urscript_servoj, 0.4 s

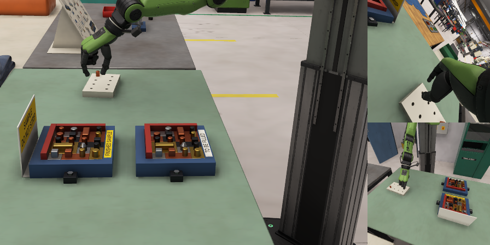R joints 23 23 62 -54 13, 582 -425 84, -9 -21 -97, 94 -35 -1, 19, tips 15 23 125, 15 70 126, 6 43 75, -10 40 66. Torso joints 933. Base. Camera 1383 848 558, -62 -68 -39, -74 67 4
servoj([0.4065, 0.3938, 1.0836, -0.9411, 0.2217])
rq_move(205)
set_thumb([0.015, 0.023, 0.125])
set_index([0.015, 0.070, 0.126])
set_middle([0.006, 0.043, 0.075])
set_ring([-0.010, 0.040, 0.066])
set_torso([0.933])
set_base([0.000, 0.000, 0.0000])

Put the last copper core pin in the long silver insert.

servoj([0.3264, 0.5359, 1.0934, -0.9941, 0.4693])
set_index([0.015, 0.071, 0.126])
set_middle([0.006, 0.043, 0.074])
set_base([0.000, 0.000, -0.0002])
